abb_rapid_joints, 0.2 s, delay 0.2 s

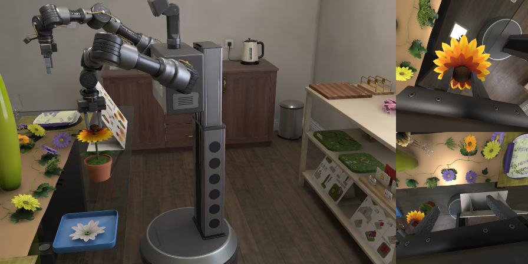R joints 130 -5 -142 48 -85 64 125, 621 -160 435, 0 0 -100, 0 -100 0, 110. L joints 120 27 -114 121 -68 18 99, 452 186 246, 0 0 -100, -99 -11 0, 40. Torso joints 710. Base. Camera 460 1817 833, -26 -89 -37, -96 28 -1
T_ROB_R: MoveAbsJ [130.0,-4.7,-142.0,47.8,-84.7,64.4,125.5], vmax, fine, tool0;
T_ROB_R: g_MoveTo 110.0;
T_ROB_L: MoveAbsJ [120.0,26.6,-113.6,121.2,-68.2,17.7,98.6], vmax, fine, tool0;
T_ROB_L: g_MoveTo 39.5;
Set_torso [710.1];
Set_base [0.0,0.0,0.0];

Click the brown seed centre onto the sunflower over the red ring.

T_ROB_R: MoveAbsJ [129.8,-5.5,-144.0,46.9,-83.9,66.2,125.1], vmax, fine, tool0;
T_ROB_L: MoveAbsJ [118.4,26.5,-114.2,120.7,-67.9,16.1,98.2], vmax, fine, tool0;
T_ROB_L: g_MoveTo 26.4;
